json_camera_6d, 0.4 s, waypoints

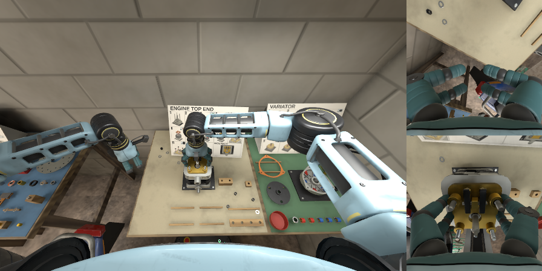R -27 110 596, -1 63 77, 100 0 2, 79, tips 19 -47 131, 19 49 131, -19 49 131, -19 -47 131. L -286 113 574, 0 62 78, 50 68 -54, 24, tips 19 20 109, 19 -20 109, -19 -20 109, -19 19 109. Base. Head 0 52. Camera 1525, 0 -62 -79
{"right": {"position": [-0.027, 0.110, 0.596], "rotation": [-0.013, -0.774, 0.633, 1.000, -0.003, 0.016], "gripper": 0.079, "thumb": [0.019, -0.047, 0.131], "index": [0.019, 0.049, 0.131], "middle": [-0.019, 0.049, 0.131], "ring": [-0.019, -0.047, 0.131]}, "left": {"position": [-0.286, 0.113, 0.574], "rotation": [0.865, -0.393, 0.312, 0.502, 0.678, -0.537], "gripper": 0.024, "thumb": [0.019, 0.020, 0.109], "index": [0.019, -0.020, 0.109], "middle": [-0.019, -0.020, 0.109], "ring": [-0.019, 0.019, 0.109]}, "base": [0.000, 0.000, 0.000], "head": [-0.001, 0.901]}

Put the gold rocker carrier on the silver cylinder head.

{"right": {"position": [-0.026, 0.110, 0.596], "rotation": [-0.012, -0.774, 0.633, 1.000, -0.003, 0.015], "gripper": 0.104, "thumb": [0.019, -0.059, 0.131], "index": [0.019, 0.060, 0.131], "middle": [-0.019, 0.061, 0.131], "ring": [-0.019, -0.058, 0.132]}, "left": {"position": [-0.286, 0.113, 0.574], "rotation": [0.865, -0.393, 0.313, 0.502, 0.678, -0.537], "gripper": 0.024, "thumb": [0.019, 0.020, 0.109], "index": [0.019, -0.020, 0.109], "middle": [-0.019, -0.020, 0.109], "ring": [-0.019, 0.020, 0.109]}, "base": [0.000, 0.000, 0.000], "head": [-0.001, 0.901]}
